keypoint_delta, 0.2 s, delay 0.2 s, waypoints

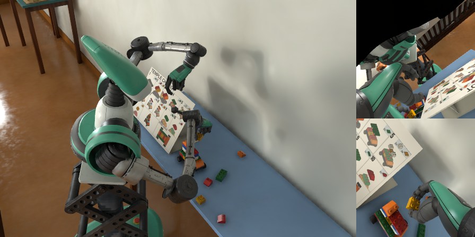R 129 1125 1268, 1 100 0, 57 0 82, 26, tips 15 24 124, 23 64 126, 6 65 125, -10 40 60, -21 40 55. L 12 951 1397, -1 100 -1, 87 1 50, 42, tips 15 -18 124, 23 -74 125, 6 -75 125, -10 -40 66, -22 -39 60. Base. Camera 1285, 2 63 78, 100 -3 0

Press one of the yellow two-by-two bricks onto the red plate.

R472476480499500518496501479t503529490i498484495m500487495r500501497l500501498 L500500499504499505496500501t500501500m500500500r500500500l501499500 B500500500
